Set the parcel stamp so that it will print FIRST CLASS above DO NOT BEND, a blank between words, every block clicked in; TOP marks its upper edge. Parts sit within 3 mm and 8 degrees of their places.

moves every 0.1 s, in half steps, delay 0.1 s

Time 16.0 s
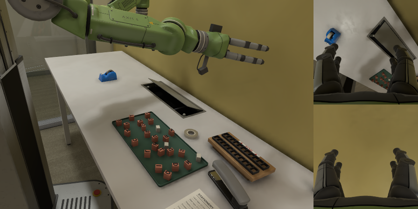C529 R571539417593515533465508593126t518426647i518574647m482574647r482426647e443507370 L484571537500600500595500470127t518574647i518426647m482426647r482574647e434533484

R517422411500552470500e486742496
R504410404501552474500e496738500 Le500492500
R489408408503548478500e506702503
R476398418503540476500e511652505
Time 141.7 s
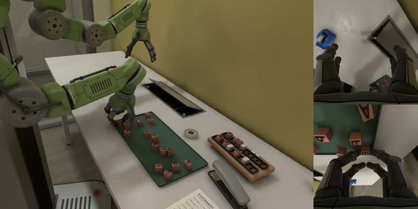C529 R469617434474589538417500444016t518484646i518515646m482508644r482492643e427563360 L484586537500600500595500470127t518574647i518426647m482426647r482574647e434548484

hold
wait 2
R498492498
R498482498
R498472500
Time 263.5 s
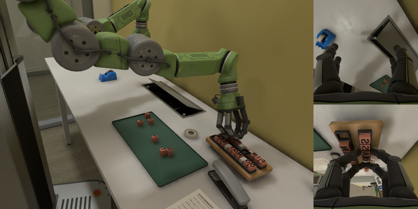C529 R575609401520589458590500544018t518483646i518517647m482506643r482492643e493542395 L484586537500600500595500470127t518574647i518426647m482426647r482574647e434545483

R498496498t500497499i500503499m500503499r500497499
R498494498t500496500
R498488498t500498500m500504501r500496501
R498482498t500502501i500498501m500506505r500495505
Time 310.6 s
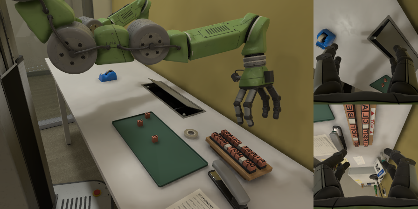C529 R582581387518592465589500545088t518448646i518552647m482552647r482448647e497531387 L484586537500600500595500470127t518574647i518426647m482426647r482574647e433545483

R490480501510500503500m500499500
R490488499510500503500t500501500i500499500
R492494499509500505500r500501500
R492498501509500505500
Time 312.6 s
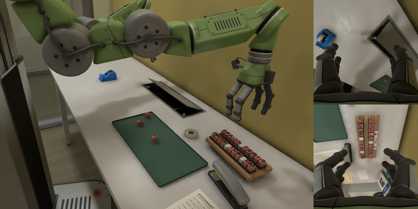C529 R574578390503600494590500545086t518449646i518551647m482551647r482449647e496525380 L484586537500600500595500470127t518574647i518426647m482426647r482574647e433545483

hold
hold
hold
hold
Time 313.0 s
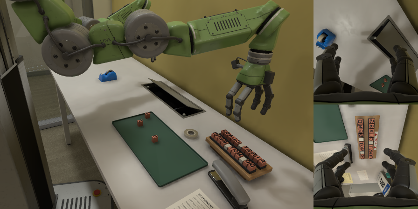C529 R573579391503600495590500545086t518449646i518551647m482551647r482449647e496525379 L484586537500600500595500470127t518574647i518426647m482426647r482574647e433545483

R496498500
hold
R496498500
hold
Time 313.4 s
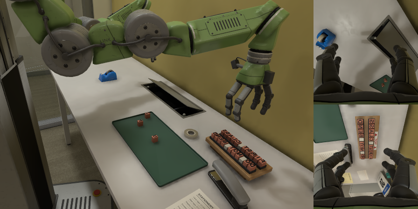C529 R573579391503600495590500545086t518449646i518551647m482551647r482449647e496525379 L484586537500600500595500470127t518574647i518426647m482426647r482574647e433545483

hold
hold
hold
hold
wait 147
done
